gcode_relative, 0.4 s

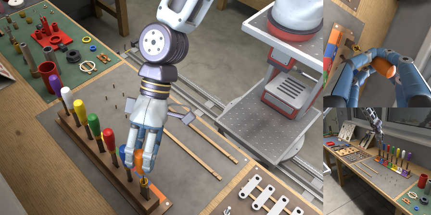R 920 51 242, 56 31 -77, 65 40 64, 0, tips 19 -5 146, 18 4 145, -18 4 145, -18 -6 145. Camera 1086 286 786, -44 -45 -78, -72 69 0

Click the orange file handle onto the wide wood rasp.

G91 G1 X-1.0 Y0.8 Z-5.6
